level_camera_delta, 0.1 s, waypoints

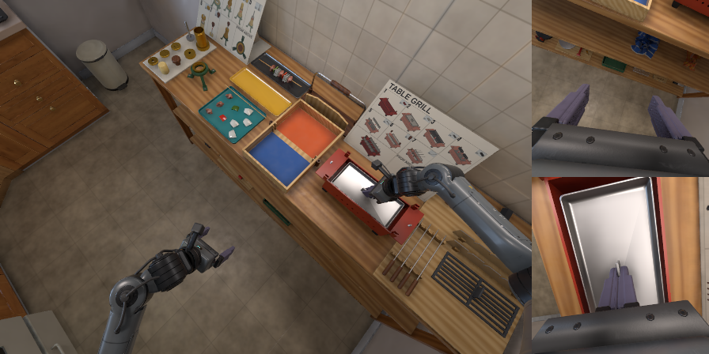R 383 829 260, -17 97 17, 70 0 72, 4. L -152 752 75, 36 84 41, 81 -6 -59, 94. Base. Head -2 69. Camera 934, 0 93 36, 100 0 0

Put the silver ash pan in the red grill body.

R500525500500500500496 L500500500 B500500500
